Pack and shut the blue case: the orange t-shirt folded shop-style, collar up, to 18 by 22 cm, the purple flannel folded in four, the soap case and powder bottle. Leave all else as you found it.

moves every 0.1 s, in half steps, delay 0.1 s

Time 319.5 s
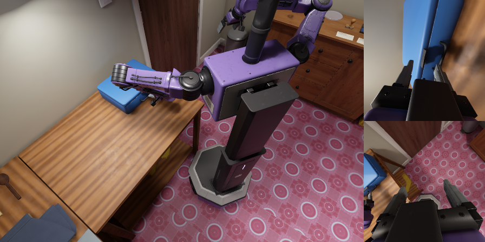C556 R558675521476589540591507541094e655631490 L437743467430549552539587470061e431653408

L514470460477500469507
L509472461478500471500
L510476465482500473500e505492394
L511478468483502475508e509468427
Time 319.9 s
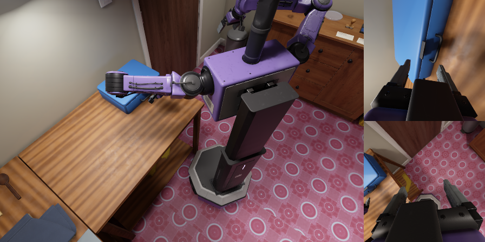C556 R558675521476589540591507541094e655631490 L438738461439566544552575460068e430647391

L506476466482502473500
L497472461480500472505e531358515
L483466452478498471500e552326533
L474462446476496471503e574318543
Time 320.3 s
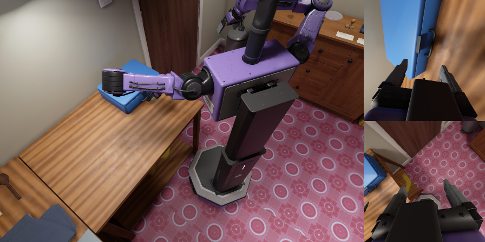C556 R558675521476589540591507541094e655631490 L440735455451578538562562452081e432637384

L468456440476496471500e597318551
L465454437478496471503e617330564
L462454432478498471500e634348583
L462454432480498474503e639376599
